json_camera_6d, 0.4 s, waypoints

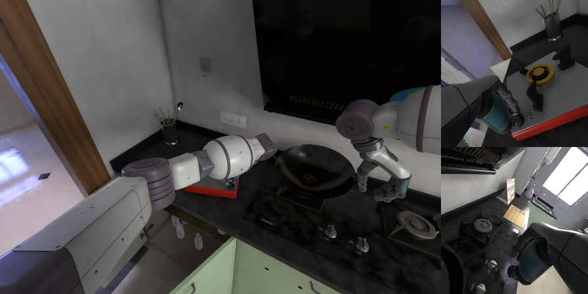R 467 132 590, 0 81 59, 86 30 -42, 21, tips 21 38 153, 29 79 155, 6 78 155. L 48 158 901, -2 80 60, 100 6 -4, 7, tips 21 -44 154, 30 -70 155, 6 -72 155. Base. Head 4 36. Camera 1550, 0 -81 -59
{"right": {"position": [0.467, 0.132, 0.590], "rotation": [0.516, -0.507, 0.690, 0.857, 0.302, -0.418], "gripper": 0.021, "thumb": [0.021, 0.038, 0.153], "index": [0.029, 0.079, 0.155], "middle": [0.006, 0.078, 0.155]}, "left": {"position": [0.048, 0.158, 0.901], "rotation": [0.063, -0.599, 0.798, 0.998, 0.055, -0.038], "gripper": 0.007, "thumb": [0.021, -0.044, 0.154], "index": [0.030, -0.070, 0.155], "middle": [0.006, -0.072, 0.155]}, "base": [0.000, 0.000, 0.000], "head": [0.071, 0.630]}

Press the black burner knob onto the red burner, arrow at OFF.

{"right": {"position": [0.467, 0.132, 0.591], "rotation": [0.516, -0.507, 0.691, 0.857, 0.301, -0.418], "gripper": 0.020, "thumb": [0.021, 0.038, 0.153], "index": [0.029, 0.079, 0.154], "middle": [0.005, 0.078, 0.155]}, "left": {"position": [0.049, 0.168, 0.908], "rotation": [0.063, -0.599, 0.798, 0.998, 0.055, -0.038], "gripper": 0.000, "thumb": [0.023, -0.058, 0.149], "index": [0.030, -0.060, 0.151], "middle": [0.006, -0.066, 0.153]}, "base": [0.000, 0.000, 0.000], "head": [0.072, 0.630]}
